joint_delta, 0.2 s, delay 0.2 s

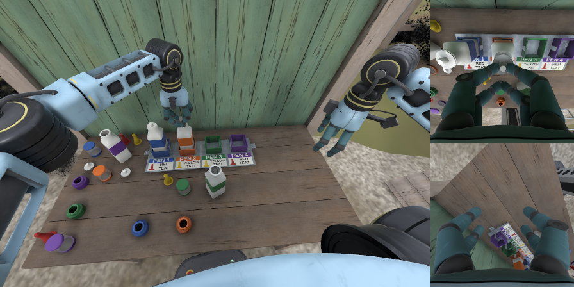R joints -33 78 48 123 -90 107 69, 345 -411 240, 0 1 -100, -73 68 0, 67, tips 19 -42 131, 19 42 131, -19 42 131, -19 -42 131. L joints 94 3 -92 53 -86 90 -49, 563 2 210, 0 0 -100, -16 -99 0, 9, tips 19 14 131, 19 -12 131, -19 -8 130, -19 4 131. Torso joints 702. Base. Camera 126 -20 615, 60 -14 -79, -24 -97 0

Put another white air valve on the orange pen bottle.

R500500500500500500500501t500499500i500500500m500500500r500500500 L482501491503491481502491t500495498i500509496m500509496r500491496 B500500500
